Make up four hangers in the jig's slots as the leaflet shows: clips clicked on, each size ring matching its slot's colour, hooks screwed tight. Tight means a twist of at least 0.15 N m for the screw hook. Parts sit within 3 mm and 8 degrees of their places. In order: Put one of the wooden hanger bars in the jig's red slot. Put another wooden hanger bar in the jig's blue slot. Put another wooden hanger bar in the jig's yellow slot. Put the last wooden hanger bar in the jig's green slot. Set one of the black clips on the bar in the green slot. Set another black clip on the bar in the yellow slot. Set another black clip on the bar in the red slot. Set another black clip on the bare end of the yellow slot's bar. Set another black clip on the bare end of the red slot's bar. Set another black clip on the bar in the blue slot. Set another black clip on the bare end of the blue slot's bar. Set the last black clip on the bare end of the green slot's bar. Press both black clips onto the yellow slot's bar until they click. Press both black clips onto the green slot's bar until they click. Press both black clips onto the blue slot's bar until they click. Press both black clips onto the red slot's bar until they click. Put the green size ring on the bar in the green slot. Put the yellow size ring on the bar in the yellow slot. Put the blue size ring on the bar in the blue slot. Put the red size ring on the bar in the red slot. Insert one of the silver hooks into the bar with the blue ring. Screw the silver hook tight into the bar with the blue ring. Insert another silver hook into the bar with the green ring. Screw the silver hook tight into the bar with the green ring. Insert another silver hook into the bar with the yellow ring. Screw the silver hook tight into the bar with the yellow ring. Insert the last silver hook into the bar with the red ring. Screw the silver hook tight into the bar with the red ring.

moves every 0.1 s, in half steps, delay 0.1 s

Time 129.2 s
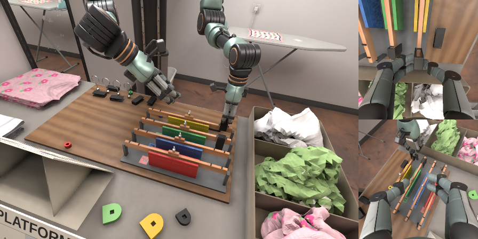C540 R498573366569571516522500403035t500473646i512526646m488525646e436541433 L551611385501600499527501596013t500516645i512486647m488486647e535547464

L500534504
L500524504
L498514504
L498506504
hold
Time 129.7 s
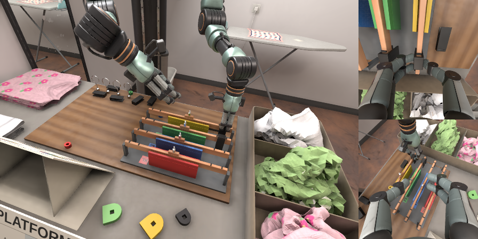C540 R498573366569571516522500403035t500473646i512526646m488525646e436541433 L551619385501600499527501596013t500516645i512486647m488486647e535547463

hold
R500498502504502500500m500501500 Lt500483493i500515494m500515494
R502500500510508501500t500504499i500497500m500498500 Lt500494498i500505498m500505498
R504502500516514503500t500502500i500498500 Lt500501500i500499500m500499500
R506504500520516504500t500504499i500497500 Lt500502500i500498500m500498500
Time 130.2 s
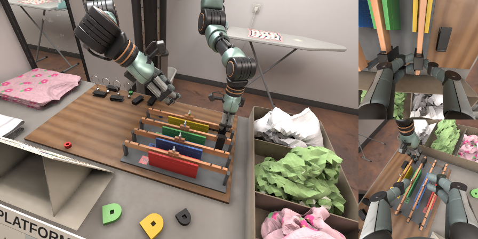C540 R499573365569571517518506402033t500475645i512525646m488525646e436541432 L551620385501600499527501596015t500516645i512485647m488485647e535547463

R506506498527520506500t500499500i500499500 L500490502500498500500t500503500i500497500m500497500
R508506497531526508500t500499500 L500482502t500504500i500497500m500497500
R508508497537530511500i500501500 L498470502t500505500i500495500m500495500
R508508497541534513500 L498460504500498500500t500503500m500496500
R508510497543536513500 L498454504500482500500t500509500i500490499m500491499
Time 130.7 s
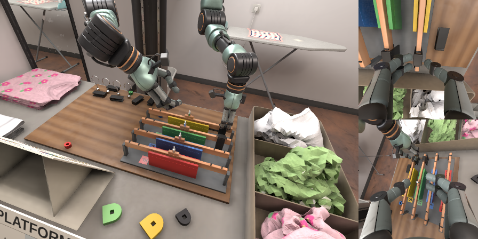C540 R501576364568570523490539408032t500475645i512524646m488524646e437537427 L551614385501600499525501597026t500522645i512479647m488479647e535547464

R508510497543536513500 L497452508500464500500
R506508500539532513500 L495460514500444500500i500494500m500494500
R504506502535530513500 L493474519500428500500
R504504502531526512500 L494484523500416502500
R504504502527522510500 L494490523500412502500
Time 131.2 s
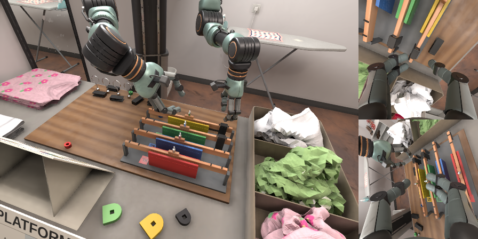C540 R503578363567569527462564433032t500475645i512524646m488524646e438533424 L550606388501600499478501598041t500530645i512471647m488471647e533549467

R502502502523520508500 L494496525500408500500
R502500504517514507500 L494500523500410500500
R500500504510510505500 L492500523500410502500
R500500502506506504500 L492502523500410502500
L494504523500410500500
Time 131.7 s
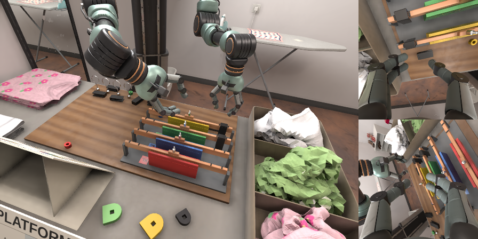C540 R504580363567569530449571451032t500475645i512524646m488524646e439530421 L548605394500600499411500546042t500530645i512471647m488471647e532552472

L494504523500410500500
R498496504500500500500 L492506525500410500500
L492506525500408500500
L494508523500410500500
L494512523500410500500
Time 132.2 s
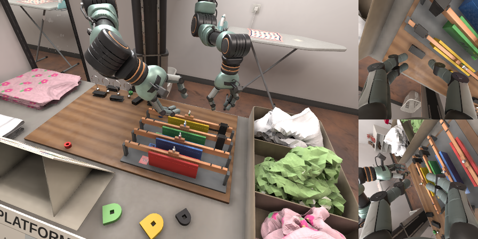C540 R504579363566569530449571451032t500475645i512524646m488524646e439530421 L547607400500600500407500463042t500530645i512471647m488471647e530554477

L494516523500410500500
L494520523500414500500
L494528521500422500500
L495538518500436500500
L497548512500458500500
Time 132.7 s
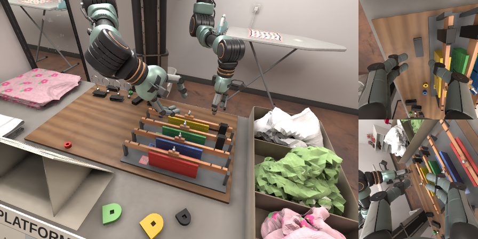C540 R504580363566569530449571451032t500475645i512524646m488524646e439530421 L545615406500600500465500406042t500530645i512471647m488471647e528556484

L499554508500480500500
L498544504
L500528504498498500500
L500512502
hold
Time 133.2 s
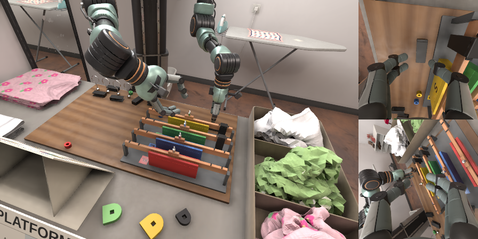C540 R504580363566569530449571451032t500475645i512524646m488524646e439530421 L545625407500600500474500403042t500530645i512471647m488471647e529556484

hold
hold
hold
L498506502
L498514502
L500522502500502500500
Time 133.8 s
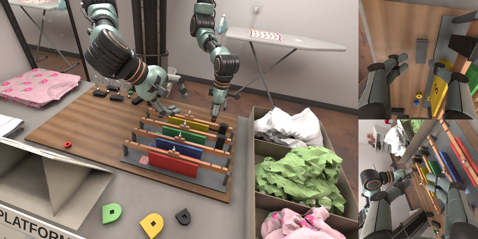C540 R504580363566569530449571451032t500475645i512524646m488524646e439530421 L545627407500600500474500403042t500530645i512471647m488471647e529556484

L500526500
L500528500
L500524500
L498518502
L498514502
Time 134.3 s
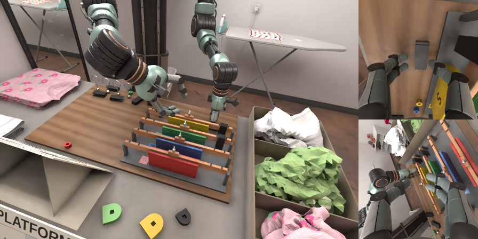C540 R504580363566569530449571451032t500475645i512524646m488524646e439530421 L545634406500600500473500404042t500530645i512471647m488471647e530556482

L500512502
L500512502
L498510502
L498508502
L500504506
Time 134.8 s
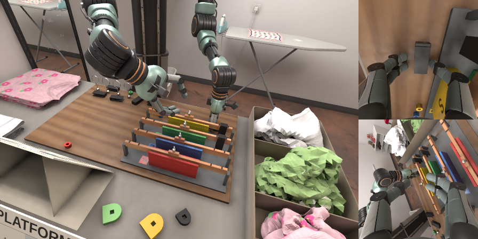C540 R504580363566569530449571451032t500475645i512524646m488524646e439530421 L545638406500600500473500404042t500530645i512471647m488471647e530555481

L501500508
L500500506
L500500502
L500500500t500496500i500504500m500504500
Lt500488500i500512500m500512500
hold
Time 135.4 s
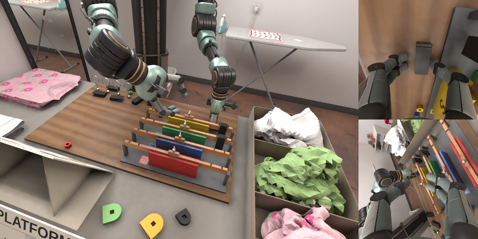C540 R504579363566569530449571451032t500475645i512524646m488524646e439530421 L545638407500600500473500404038t500528645i512473647m488473647e530555481

Lt500488500i500512500m500512500
L498500500t500495499i500504499m500505499
L498500500t500487494i500509496m500511496
Lt500479489i500515493m500518492
Lt500479489i500515493
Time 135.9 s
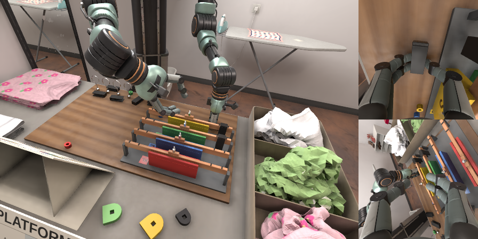C540 R504579363566569530449571451032t500475645i512524646m488524646e439530421 L545638407500600500473500404020t500519645i512482647m488481647e530555481

Lt500478489i500518493m500520492
Lt500478490
hold
hold
R498498504500502500500 L500486502
R498500504 L500470502
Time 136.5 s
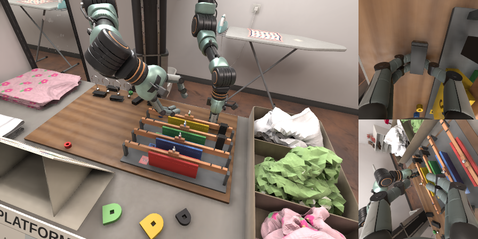C540 R504579363566569530449571451032t500475645i512524646m488524646e439530421 L545638406500600500473500404018t500517644i512483646m488482646e530555481

L498450502
L498432500500502500500
L494418495498512502500
L489410485495524506500
L478422476489544509500
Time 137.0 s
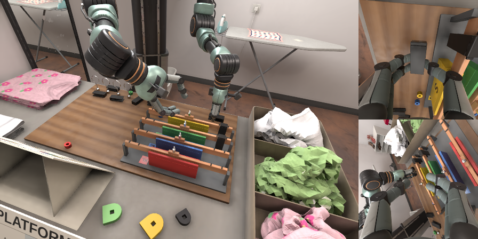C540 R504580363567569529448571452032t500475645i512524646m488524646e439530421 L545623406499600499470499405017t500517644i512483646m488483646e528556484

L469438466481562512500
L465458463477572514500
L462466457471578512500
L460472457467580509500
L460476457464578507500
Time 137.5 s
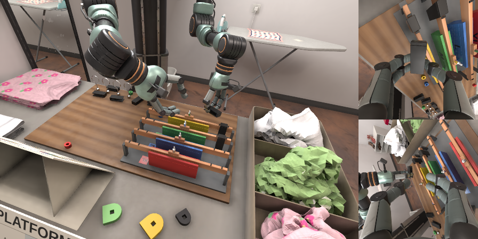C540 R504580363567569529448571452032t500475645i512524646m488524646e439530421 L535607395482597483420476445017t500517644i512483646m488483646e528555482

L460476457460576505500
L460476457456576502500
L463474459452572498500
L465470459450570496500
L467466463449564494500
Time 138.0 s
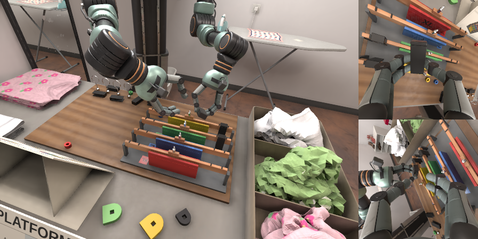C540 R504580363567569529448571452032t500475645i512524646m488524646e439530421 L525601383464588467407468516017t500517644i512483646m488483646e528555480

L469464462449560492500
L475470470455548492500
L482476477463536493500
L487482485473526494500
L491486491482516495500
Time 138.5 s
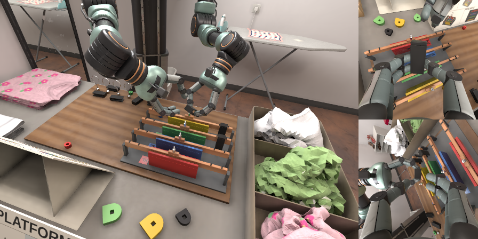C540 R504580363567569529448571452032t500475645i512524646m488524646e439531421 L517593372450573454428495569017t500517644i512483646m488483646e529554478

L496490498490508499500
hold
L500498502
hold
R500498504
R509502507500504502500
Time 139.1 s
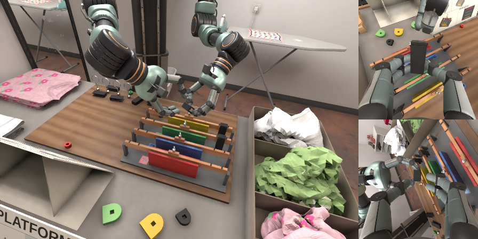C540 R504580363567569529448571452032t500475645i512524646m488524646e439531421 L516591371448571452432500573017t500517644i512483646m488483646e530554478

R517508513502508504500
R523516516502506504500
R523520514t500503500i500496500m500497500
R519516511t500504500i500495500m500496500
R513510507t500504500
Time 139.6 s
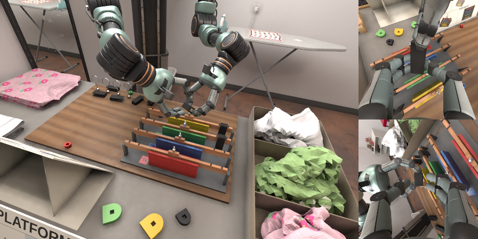C540 R509583366566570528445570455031t500476645i512524646m488523646e442531424 L516591372448571452432500573017t500517644i512483646m488483646e530554478

R504504506t500504500i500495500m500496500
Rt500504500i500495500m500496500
Rt500504500i500495500
Rt500504500i500499500m500496500
Rt500504501i500501500m500496501
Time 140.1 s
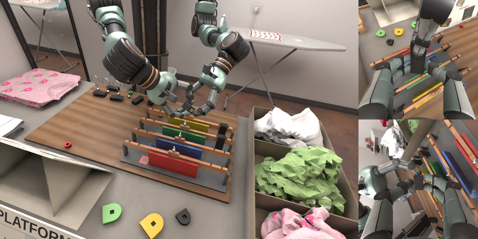C540 R510585366566570528445570455018t500482645i512517647m488517646e443531424 L516591371448571452432500573017t500517644i512483646m488483646e530554478

Rt500499500i500499499m500501500
Rt500508497i500491497m500494498 Lt500484494i500514495m500514495
Rt500516492i500484494m500487494 Lt500495498i500505498m500505498
Rt500523488i500480492m500482492 Lt500501500i500499500m500499500
Lt500502500i500498500m500498500
Rm500482493 Lt500503500i500496500m500496500
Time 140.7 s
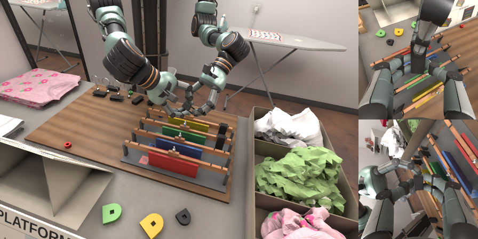C540 R511585366566570528445570455013t500485644i512516646m488516646e443531424 L516591371448571452432500573021t500519645i512481646m488481646e530554478

Lt500503500i500496500m500496500
Lt500507500i500493500m500493500
Rt500521490 Lt500507500
Lt500505501
hold
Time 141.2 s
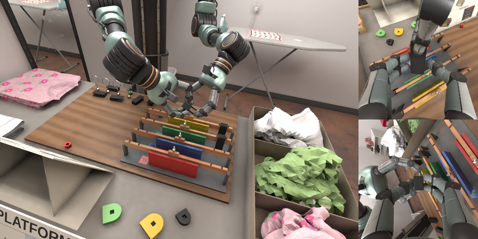C540 R511585366566570528445570455013t500485644i512516646m488515646e443531424 L516591371448571452432500573035t500526645i512475646m488475646e530554478

hold
L502492506
R496498502498500500500 L507488509
R488502499492496503500 L511482515
R476508496482490505500 L515476517
R459512491471482510500 L515472515
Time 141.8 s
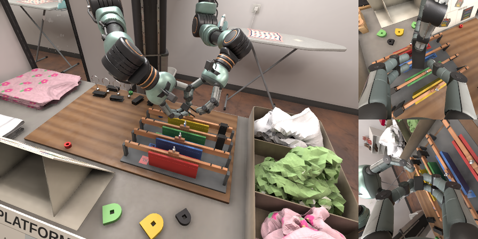C540 R509586366565572526445567450013t500485644i512516646m488515646e442532424 L518589373448571452432500573037t500527646i512474646m488474646e531555479

R441516489461476515500 L509472511
R420516484454470522500 L498474504
R406516481448466528500 L490476495
R400510482450464532500 L483480487
R403508488457466534500 L483484487
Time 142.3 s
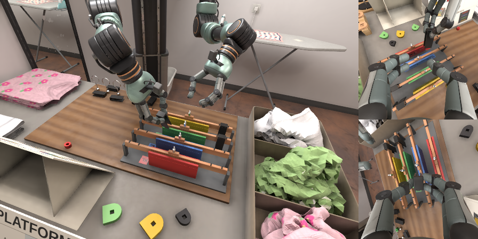C540 R489591361544589507454530416013t500485644i512516646m488515646e439540432 L519582374448571452432500573037t500527646i512474646m488474646e532555479

R411516493464472531500 L485488489
R433524495476480524500 L492492495
R456534498485488517500 L496496498
R476540502491492511500
R490534503
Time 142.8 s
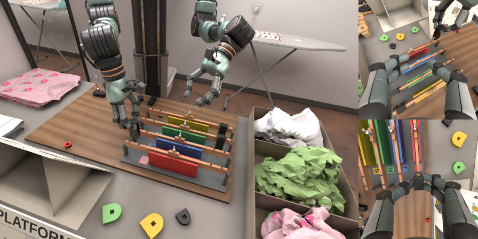C540 R469598358523597491469498405013t500485644i512516646m488515646e434547440 L516580371448571452432500573037t500527646i512474646m488474646e529553476

R496522504
R500510504
R500502502
hold
hold
hold
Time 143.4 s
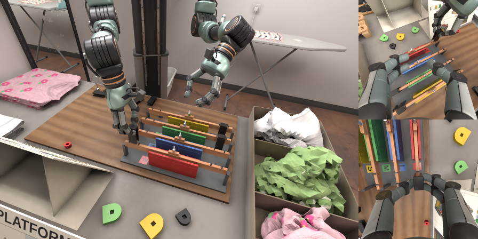C540 R469603358522597490470497405013t500485644i512516646m488515646e434547441 L516580371448571452432500573037t500527646i512474646m488474646e529553476

hold
hold
L500498504
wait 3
R500500504
R500504504
R500506504502500500500
R498504502
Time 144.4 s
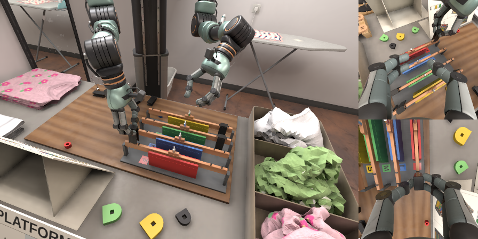C540 R469603358522597490470497405013t500485644i512516646m488515646e434547441 L516580372448571452432500573037t500527646i512474646m488474646e529554476

R498506502
R500512502m500482492
R500518502
R498524502
R498534502
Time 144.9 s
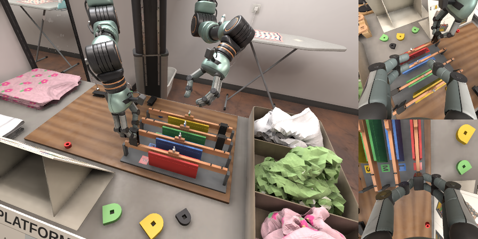C540 R469607358522597491470498404013t500485644i512516646m488515646e434547440 L516580372448571452432500573037t500527646i512474646m488474646e529554476

R498538502
R500538502
R500534502
R498522502
R498512502
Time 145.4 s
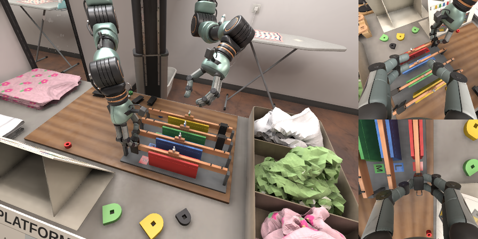C540 R469617358522597491471498404013t500485644i512516646m488515646e433546439 L516580372448571452432500573037t500527646i512474646m488474646e529554476

R500504502
R500500502
hold
hold
Rt500511496i500491497m500490496
Rt500499500i500499500m500499500
